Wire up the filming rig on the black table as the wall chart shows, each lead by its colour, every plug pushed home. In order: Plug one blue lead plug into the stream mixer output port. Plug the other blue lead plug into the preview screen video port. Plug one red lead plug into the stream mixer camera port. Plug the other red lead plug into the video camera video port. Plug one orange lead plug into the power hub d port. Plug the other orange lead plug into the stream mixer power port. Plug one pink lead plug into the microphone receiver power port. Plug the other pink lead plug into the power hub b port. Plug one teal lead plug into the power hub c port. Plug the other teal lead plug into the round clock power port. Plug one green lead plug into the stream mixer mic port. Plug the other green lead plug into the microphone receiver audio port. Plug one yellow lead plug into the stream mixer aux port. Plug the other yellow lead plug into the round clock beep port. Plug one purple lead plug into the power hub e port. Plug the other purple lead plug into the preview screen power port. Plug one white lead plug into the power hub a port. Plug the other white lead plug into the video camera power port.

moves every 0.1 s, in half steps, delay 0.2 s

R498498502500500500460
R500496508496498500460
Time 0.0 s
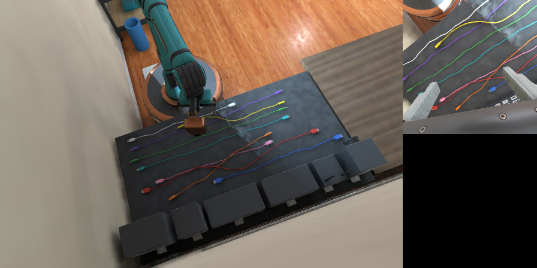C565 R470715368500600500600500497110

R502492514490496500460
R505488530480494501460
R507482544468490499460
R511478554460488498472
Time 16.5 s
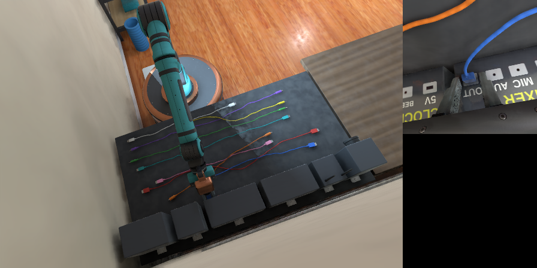C565 R476770292524565428595500532032

R520438528498490499500
R550442532500478500500
R583458541500466500500
R605472550500456500500
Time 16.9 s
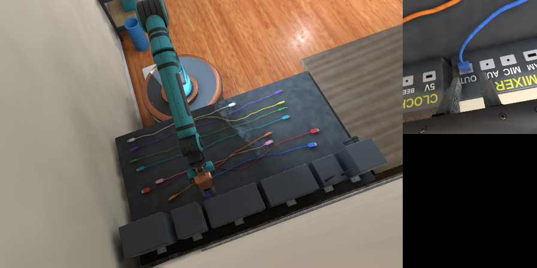C565 R480761297529564429592500539032

R618484556501452498500
R618490559501450498500
R621494559499450497500
R618496559498450499500
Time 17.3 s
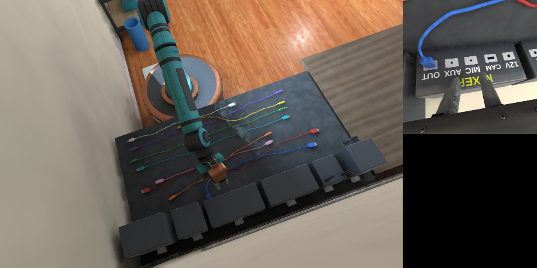C565 R496759304545565438581500559032

R619496561498450499500
R617494560501450499500
R617490561501448499500
R616486561502448499500
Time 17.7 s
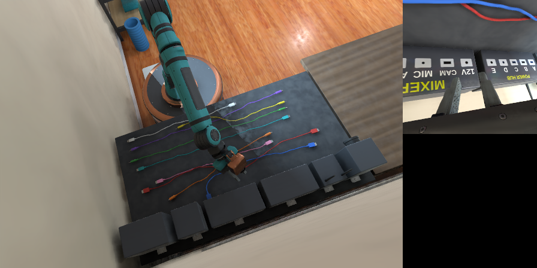C565 R516758314560564452562501579032

R616482562502448499500
R614480564502450499500
R614478563499450498500
R613480563499450498500
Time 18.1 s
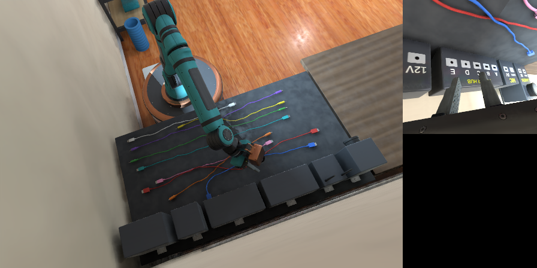C565 R538756325572565474533500594032

R612480563499450498500
R611478562502450500500
R612480563502450500500
R606480560502452500500
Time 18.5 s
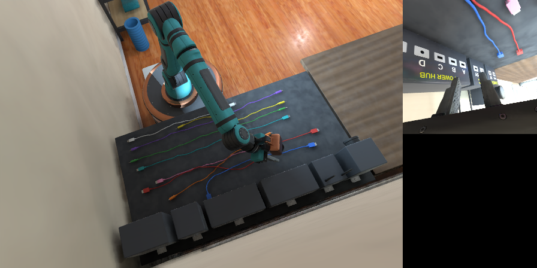C565 R554753334576564492509501600032

R595484556502456500500
R574484544500464498500
R553488532500474498500
R529492519500484498500
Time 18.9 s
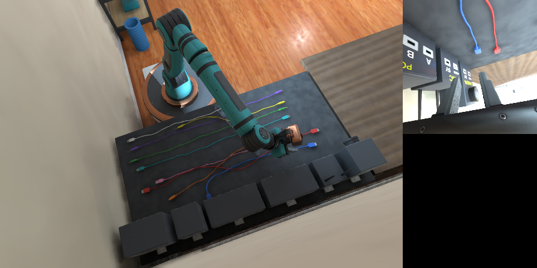C565 R571751343575565512484500599032

R514494511
hold
hold
hold
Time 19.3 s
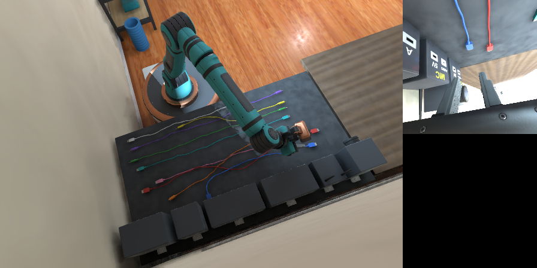C565 R575750345575564517477500597032

R517510508
R536526513
R561550521500502500500
R573566523500504500500
R574576526
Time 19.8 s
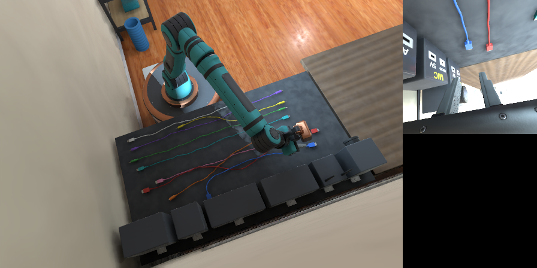C565 R579752346575564517477500597032

R566578523500504500500
R551578518
R538574514500504500500
R523564509
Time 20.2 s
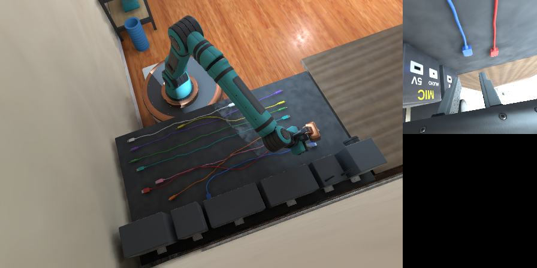C565 R591765350575564516479500598032

R513554507
R504536503
R500522502
R498510502
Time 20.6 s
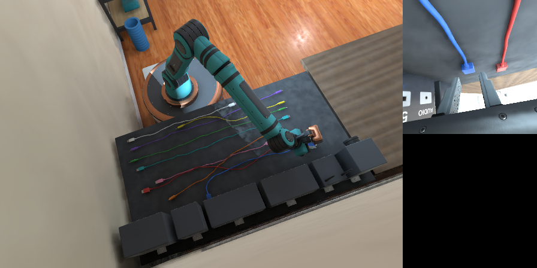C565 R595777351575564515481500598032

hold
hold
hold
R498496502500500500468
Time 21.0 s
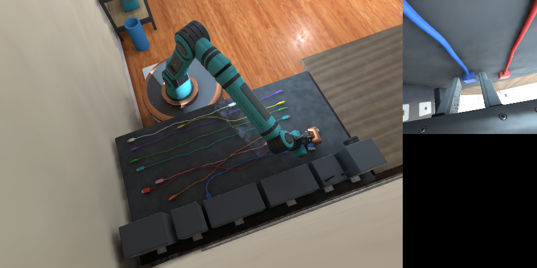C565 R595779351575564515481500598032

hold
hold
hold
R500494502
R500482502
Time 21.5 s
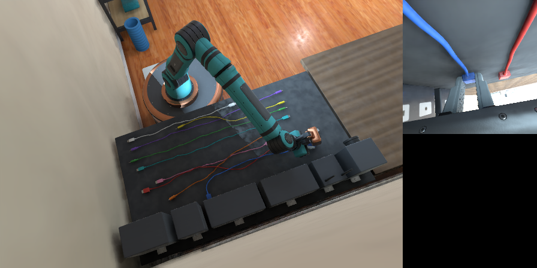C565 R595779351575564515481500598019

R496466501
R481442494498504500500
R460424486500510500500
R428424472500518500500
R399440462500524500500
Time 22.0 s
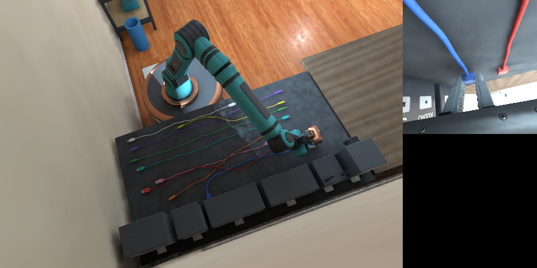C565 R594774351575564514482500598019

R378466451498528500500
R371484449498530500500
R369494448500530500500
R368496450500530500500
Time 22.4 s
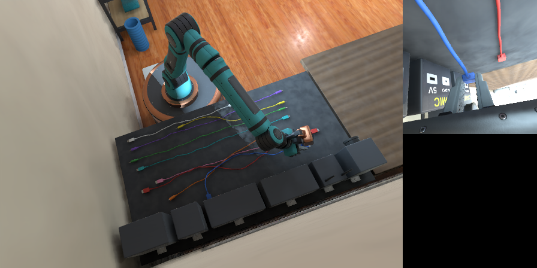C565 R578765344577564504495500600019

R367498450500530500500
R367496451500532502500
R367498453500532502500
R366496452498532502500
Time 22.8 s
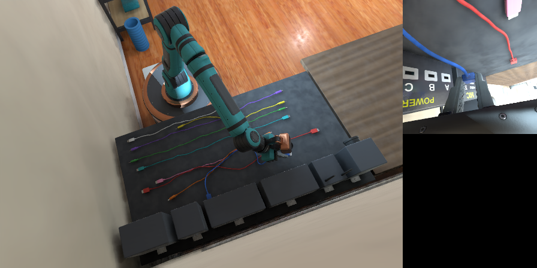C565 R556765335577564491512500599019

R365498452498530500500
R365498452498530500500
R366498453500530500500
R364496452501532502500
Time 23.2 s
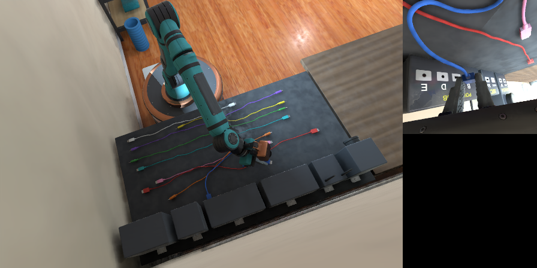C565 R534764327574564478529500596019

R365498452501532502500
R365498453499532503500
R365498454498530501500
R363498453498530501500
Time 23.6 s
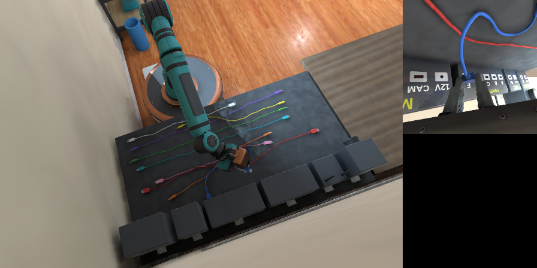C565 R512764319568564465546500589019

R363498454500530500500
R364496453500532500500
R363496453501532502500
R363496452500532503500
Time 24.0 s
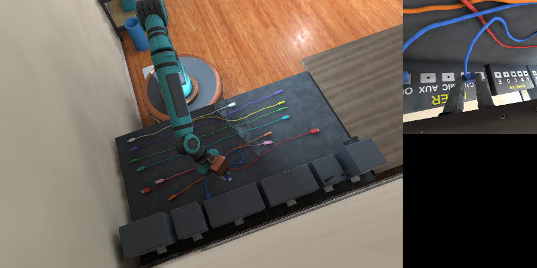C565 R489765311562564454560500580019

R362498453500530503500
R363498453499530501500
R362498452500532500500
R363498452499532501500
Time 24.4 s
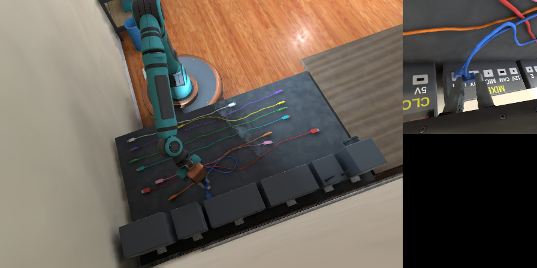C565 R467764303552564444573500568019

R364498451499532502500
R365498450499530502500
R367502443500532500500
R369508438500530500500
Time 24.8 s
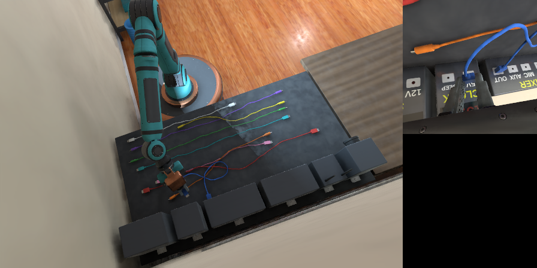C565 R444765295542564436584500554019

R380518432499530502500
R398520431499526502500
R426520440499520502500
R452516454499514502500
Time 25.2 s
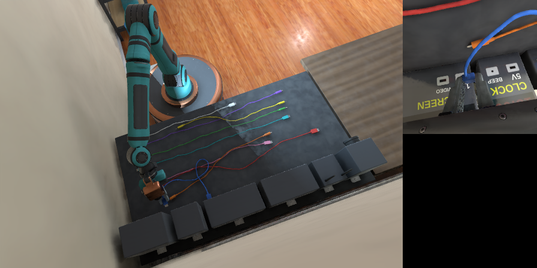C565 R421767283529564429593499538019

R476510474
hold
hold
hold
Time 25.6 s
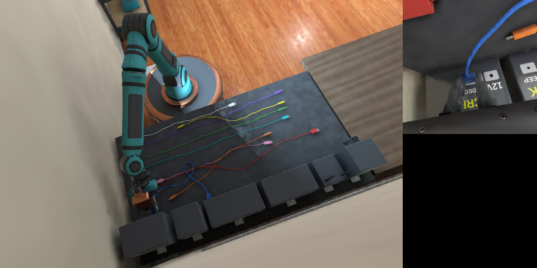C565 R415769277525564428595500532019

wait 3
R502498501
hold
hold
R502498501
R503502497
R504504493
R505504491
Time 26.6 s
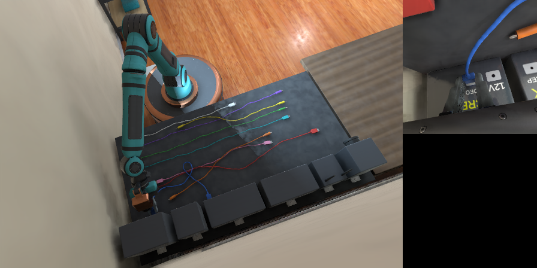C565 R415770277524564427595500532019

R506500489
R506498489
R506498489
R506498489
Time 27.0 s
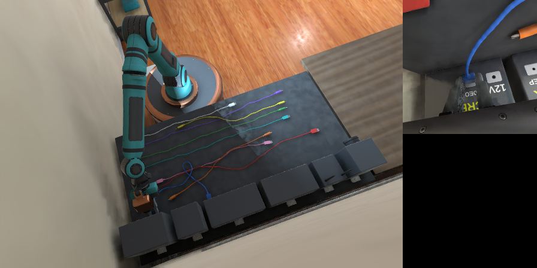C565 R416771275524564427595500532019

R504496489
R504496487
R505496485
R508496484
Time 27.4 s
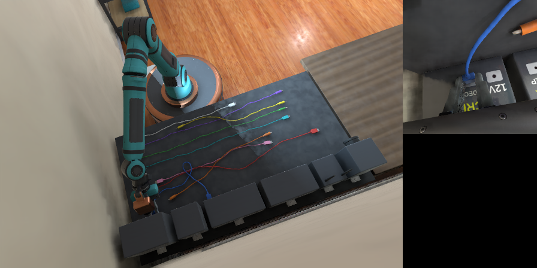C565 R416771274524565428595500532019

R508496482
hold
R501498503500500500500
hold
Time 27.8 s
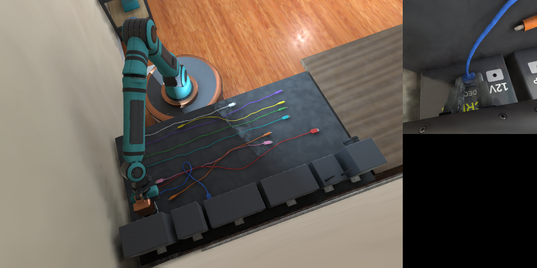C565 R417770272524565428595500532019

hold
hold
hold
hold
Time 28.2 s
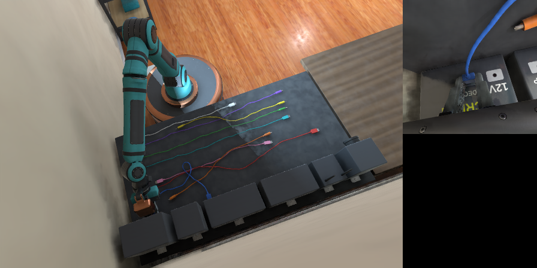C565 R417770272524565428595500532019

R502498501500500500513
hold
hold
hold
R499494504
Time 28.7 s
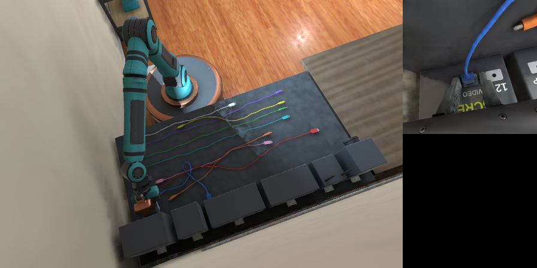C565 R417771272524565428595500532032

R496478511
R493460521
R493444527498504499500
R495438528498512499500
R496448530500526500500
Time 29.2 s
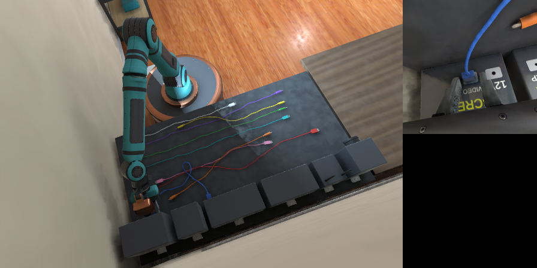C565 R416767274524565428595500532032

R495460536500538500500
R495474540499542502500
R496486540500540502500
R497494538500538502500
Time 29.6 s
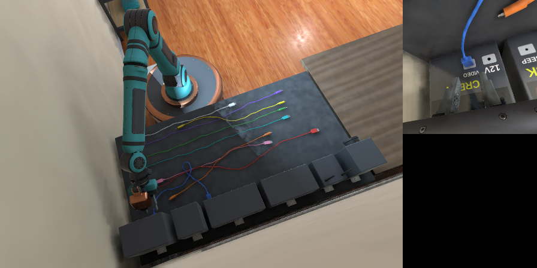C565 R415759279513565425599500517032

R495496536500538500500
R495496538500538500500
R493496540500538500500
R493496545498542500500
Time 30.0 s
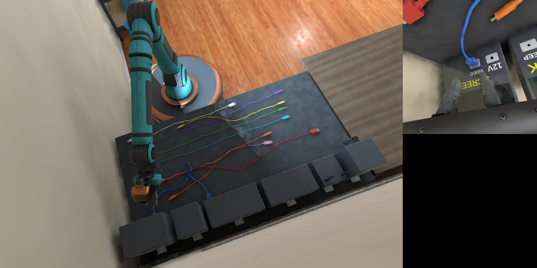C565 R415759285496565424600501495032

R492496547498546502500
R493496550498548502500
R492496551499550502500
R492496553498550501500
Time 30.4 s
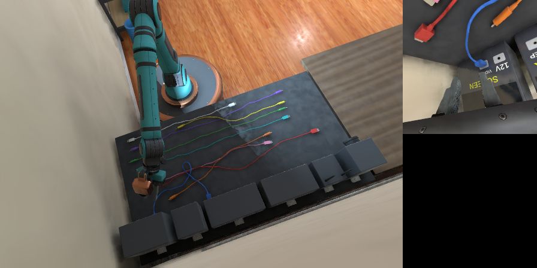C565 R414758293476565428595501469032

R492496555500552500500
R493496555500550500500
R495498554500550500500
R495500549501544502500
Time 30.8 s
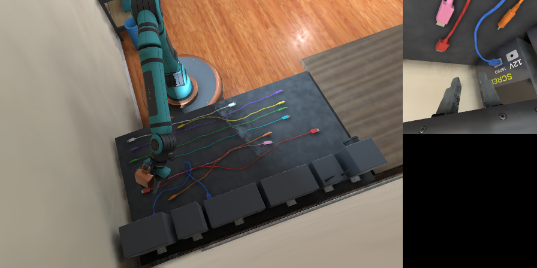C565 R412758301459564436584501446032

R495500542501538502500
R497500532501528501500
R497500523500518500500
R499498513500510500500
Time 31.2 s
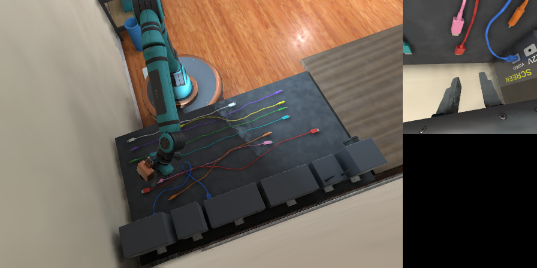C565 R412758308444564448569501428032

hold
hold
R499498502
R499498502
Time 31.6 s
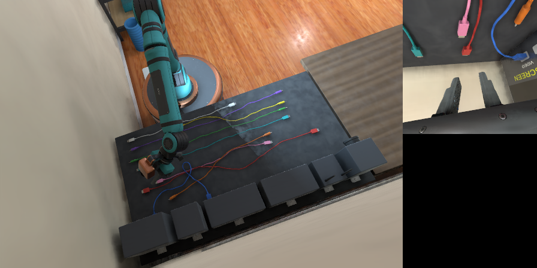C565 R412758310441564451564501423032

hold
hold
hold
R497498503
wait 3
R486510491500508500500
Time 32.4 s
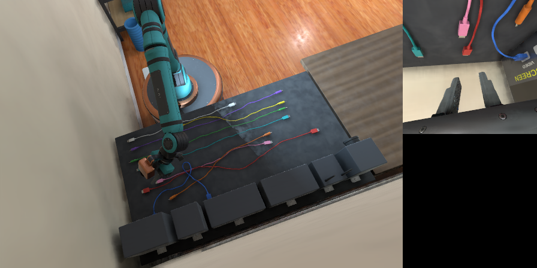C565 R411759310441564451564501423032

R476524479500518500500
R460546467500532500500
R454560461500542500500
R456566466500546500500
R464566475500546500500
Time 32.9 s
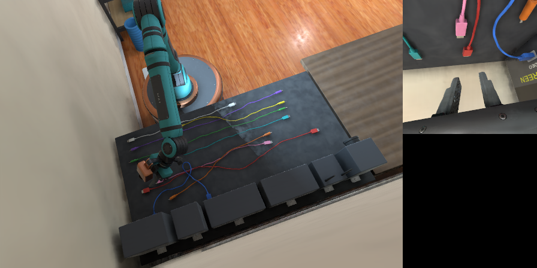C565 R407763307436564458555501417032

R477558488500538500500
R487548499499526502500
R495534502499514502500
R497522503
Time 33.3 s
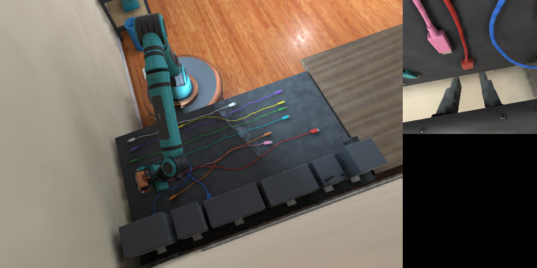C565 R402775302427564476532501405032

hold
R499504502
hold
hold
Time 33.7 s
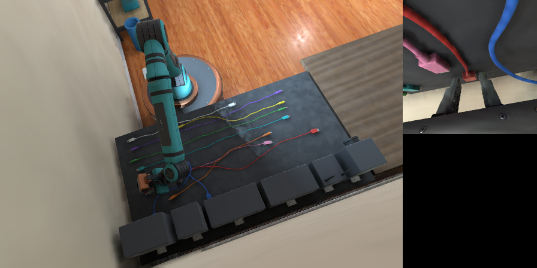C565 R401779302426564478529501404032

hold
R500496500500500500468
hold
hold
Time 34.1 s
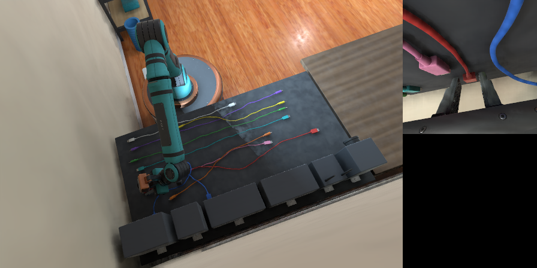C565 R401779303426564478530501404024

hold
R499496502
R499484502
R501466503
R512440502500494500500
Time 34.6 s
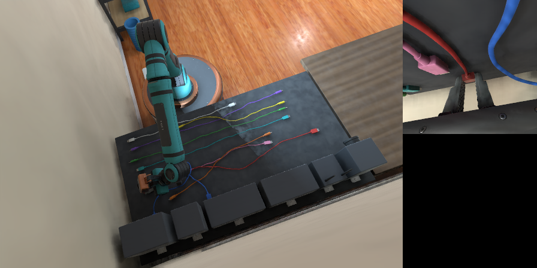C565 R401778302426564478529501404019

R529424503500486500500
R558428504500472500500
R581444504501462498500
R597466505499456497500
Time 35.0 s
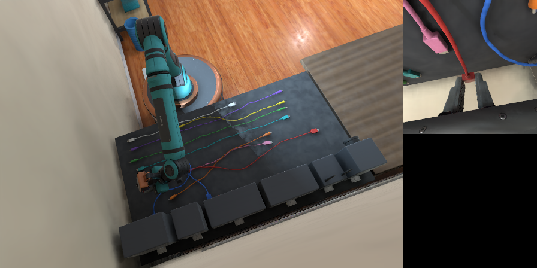C565 R406768302428564473536501407019

R602484507499452497500
R604494510498452499500
R604498511500450500500
R605498512501450498500
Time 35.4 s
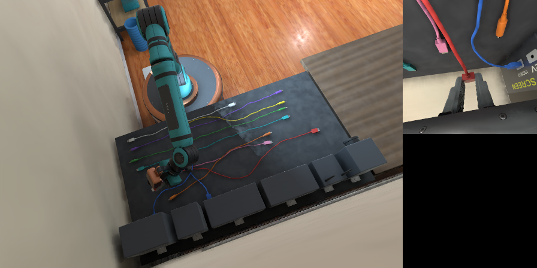C565 R422764303437564456559501419019

R605500512501450498500
R606498514500450497500
R604498514499450499500
R606500516500450497500
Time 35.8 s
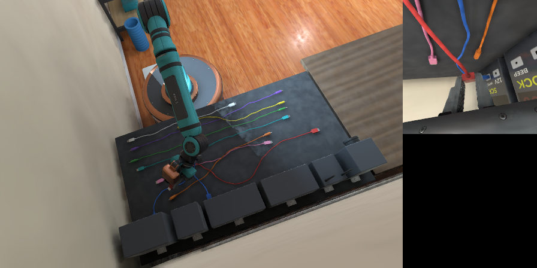C565 R442764305454564439581502441019

R605498516501452497500
R607500517501452497500
R606500517499450498500
R606498517499450498500
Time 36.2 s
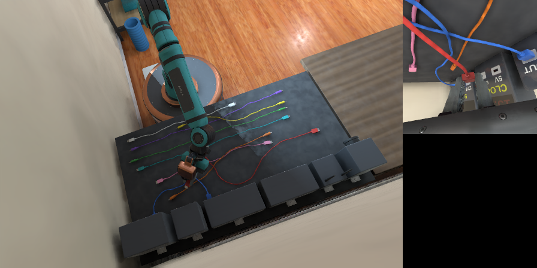C565 R457764307470565430593501462019

R607498518499450498500
R608498519501450498500
R609500517502450498500
R610504511500450498500
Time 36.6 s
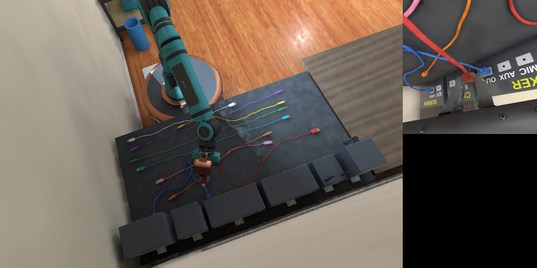C565 R475764310491565424599501490019

R610510502500452498500
R606518492500454498500
R598522484500460498500
R576522483500468498500
